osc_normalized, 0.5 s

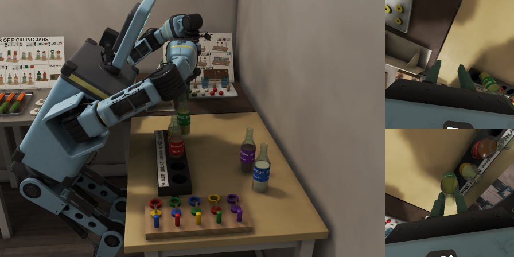R 419 66 224, -1 0 -100, -61 -79 0, 25. L 450 340 260, 0 -1 -100, 34 -94 1, 42. Base. Camera 466 -1449 861, -1 89 -46, 100 1 1

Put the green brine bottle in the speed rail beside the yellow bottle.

[-0.265, 0.097, -0.003, 0.000, 0.000, 0.000, 1.00, 0.000, 0.000, 0.000, 0.000, 0.000, 0.000, 0.24, 0.000, 0.000, 0.000]
